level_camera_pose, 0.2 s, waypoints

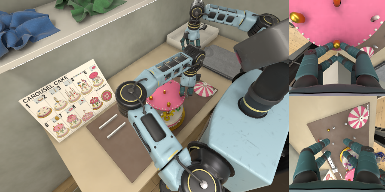R 229 546 757, 0 100 0, 48 0 -88, 31, tips 18 -24 131, 19 24 131, -19 24 131, -19 -24 131. L 168 595 478, 1 100 -1, 17 1 99, 13, tips 19 14 131, 19 -15 131, -19 -6 128, -19 7 128. Base. Camera 1664, -5 79 61, 100 6 0
R557636439500600500548500412031t500500500i500500500m500500500r500500500 L542649370501600499517501599013t500500500i500500500m500500500r500500500 B500500500

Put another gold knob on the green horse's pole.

R557636439499600500548501412032 L542646370501600499517501599017t500503500i500497500m500497500r500503500
